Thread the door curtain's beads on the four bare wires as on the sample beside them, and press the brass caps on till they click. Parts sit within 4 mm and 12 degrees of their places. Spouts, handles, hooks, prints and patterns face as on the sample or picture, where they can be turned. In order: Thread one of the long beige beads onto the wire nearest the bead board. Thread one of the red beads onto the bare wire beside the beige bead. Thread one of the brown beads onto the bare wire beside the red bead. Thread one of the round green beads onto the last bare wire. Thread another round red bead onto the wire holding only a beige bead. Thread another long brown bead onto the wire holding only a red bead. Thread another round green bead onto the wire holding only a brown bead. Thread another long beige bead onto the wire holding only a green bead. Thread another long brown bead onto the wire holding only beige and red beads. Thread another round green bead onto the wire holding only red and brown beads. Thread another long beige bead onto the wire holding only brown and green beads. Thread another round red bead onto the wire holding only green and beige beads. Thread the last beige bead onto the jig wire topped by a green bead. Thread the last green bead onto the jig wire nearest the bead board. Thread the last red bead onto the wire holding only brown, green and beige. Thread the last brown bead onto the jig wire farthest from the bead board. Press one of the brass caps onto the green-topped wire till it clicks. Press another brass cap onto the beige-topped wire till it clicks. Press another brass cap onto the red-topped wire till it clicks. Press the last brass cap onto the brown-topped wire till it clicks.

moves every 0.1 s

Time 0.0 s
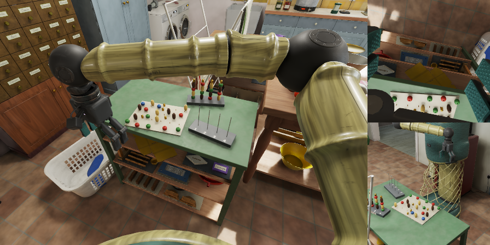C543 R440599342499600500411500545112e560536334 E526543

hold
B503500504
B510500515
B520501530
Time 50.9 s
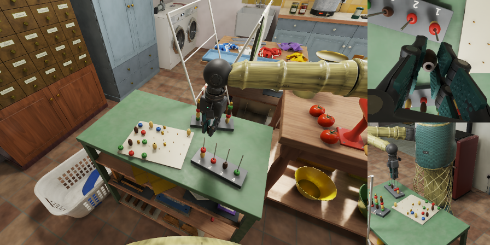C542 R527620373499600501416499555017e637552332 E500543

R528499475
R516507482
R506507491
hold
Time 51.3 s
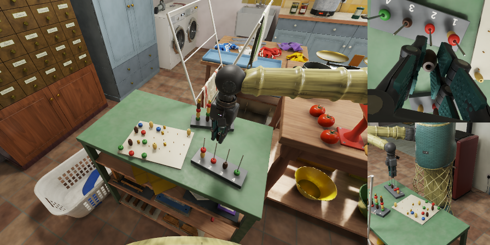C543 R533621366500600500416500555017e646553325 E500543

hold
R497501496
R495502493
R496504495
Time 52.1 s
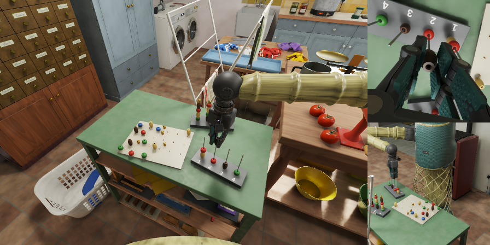C543 R532626365500600500416500555017e645555326 E500543

R500527500
R500536500
R500541500
R499539500
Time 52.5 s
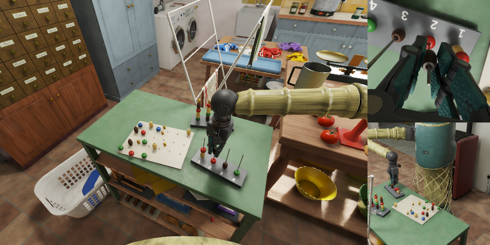C543 R532643365500600500416500555017e644561328 E500543

R499532499
R500520499e499512502
R500510500500500500516
hold
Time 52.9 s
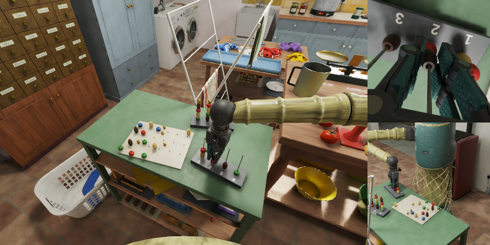C543 R532650365500600500416500555027e644567329 E500543

hold
R499500499
hold
hold
hold
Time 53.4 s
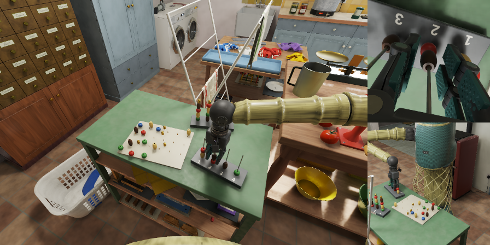C543 R532651364500600500416500555033e644567329 E500543

R500490500
R500480500
R499467500
R499456500e502481495
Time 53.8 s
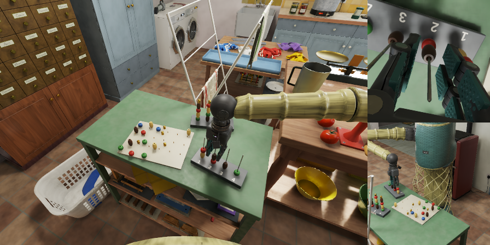C543 R532642365500600500416500555033e644562328 E500543

R500452500e502479494
R499455500e501480495
R490464501e493483503
R479477503e483487513
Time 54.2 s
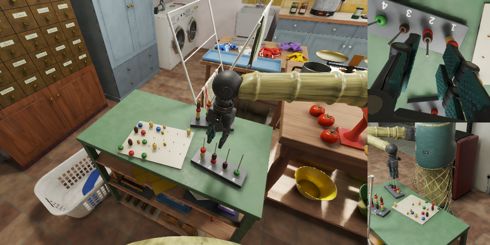C542 R530623365500600500416500555033e643554327 E500543

R465488505e470490524
R454496506e460492531
R448501507e456495533
R448505507e455498531
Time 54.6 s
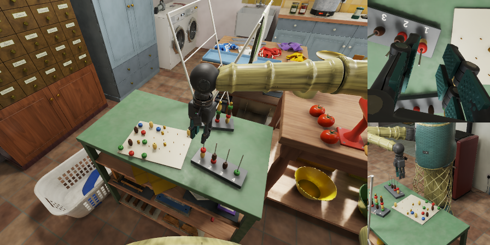C543 R512620367500600499416501555033e628550339 E500543

R449508506e453501529
R449511506e453503527
R449514507e452506525
R450516507e455508522
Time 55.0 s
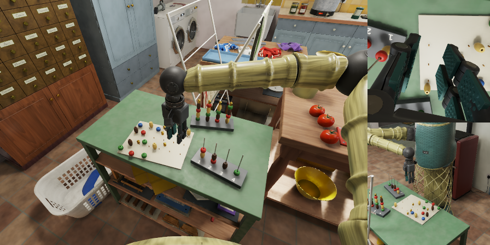C543 R490625370501600499416501555033e607551351 E500543

R452519506e453510520
R453521506e454512518
R455525506e457514515
R458529506e458517513
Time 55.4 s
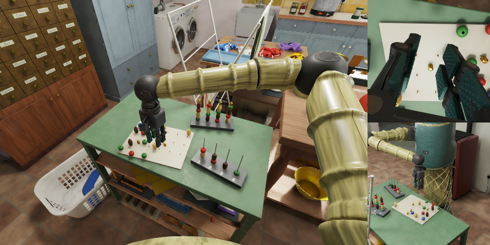C543 R469634373501600499416501555033e587556359 E500543

R462532505e462520511
R468534505e466521509
R478530503e478517505
R488522502e486514503
